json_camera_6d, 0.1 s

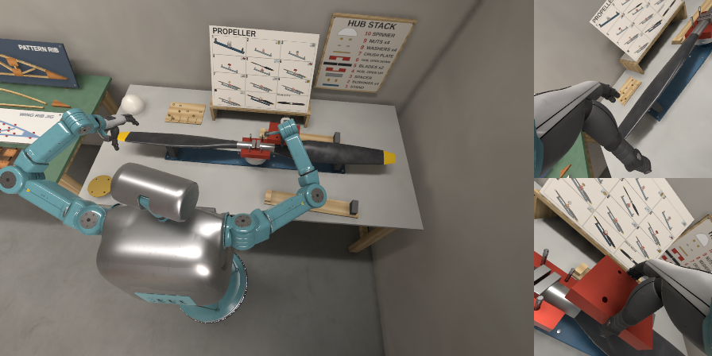R 79 -209 1213, -3 41 91, 15 -90 41, 96, tips 14 -6 124, 22 111 121, 4 110 124. L -587 -176 1051, -4 47 88, -32 83 -46, 96, tips 15 22 118, 21 -115 118, 4 -116 120. Base. Camera 1199, 4 -47 -88
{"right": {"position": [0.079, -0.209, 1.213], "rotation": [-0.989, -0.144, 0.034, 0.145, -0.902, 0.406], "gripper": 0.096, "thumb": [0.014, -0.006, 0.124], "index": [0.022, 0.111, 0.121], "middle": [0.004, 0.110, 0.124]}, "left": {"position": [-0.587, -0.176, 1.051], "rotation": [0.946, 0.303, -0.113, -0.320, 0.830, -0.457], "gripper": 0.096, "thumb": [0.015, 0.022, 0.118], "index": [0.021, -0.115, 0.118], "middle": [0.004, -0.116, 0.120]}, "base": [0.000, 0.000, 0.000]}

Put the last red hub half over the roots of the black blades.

{"right": {"position": [0.032, -0.201, 1.209], "rotation": [-0.995, -0.099, 0.008, 0.093, -0.905, 0.415], "gripper": 0.086, "thumb": [0.015, 0.026, 0.127], "index": [0.020, 0.089, 0.126], "middle": [0.004, 0.093, 0.125]}, "left": {"position": [-0.588, -0.176, 1.051], "rotation": [0.946, 0.303, -0.113, -0.320, 0.830, -0.456], "gripper": 0.096, "thumb": [0.015, 0.022, 0.118], "index": [0.021, -0.115, 0.119], "middle": [0.004, -0.116, 0.120]}, "base": [0.000, 0.000, 0.000]}
